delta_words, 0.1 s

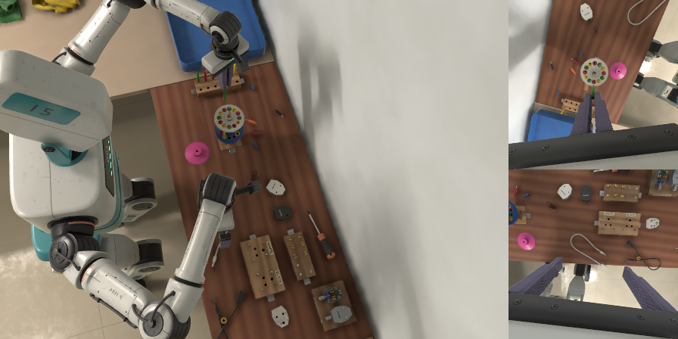R -17 1203 315, 0 100 0, 19 0 -98, 128. L -13 1187 725, 0 100 0, -74 0 -67, 7. Base. Camera 1514, 6 93 36, 100 -6 0

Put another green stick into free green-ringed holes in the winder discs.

R right 0 tipaway 0 L right 11 down 7 near 45 cw 6 close 7 B500500500
